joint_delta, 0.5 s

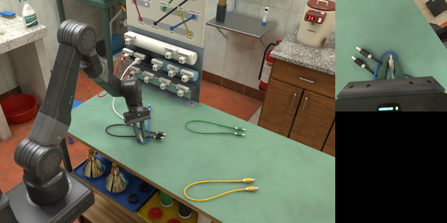R joints -6 44 98 -22 52 139, 496 -82 21, -16 -32 -94, -89 46 0, 19. Torso joints 425. Base. Camera -306 -812 979, 65 47 -60, 60 -80 2

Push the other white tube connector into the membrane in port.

R501502502497498502481 B500500500
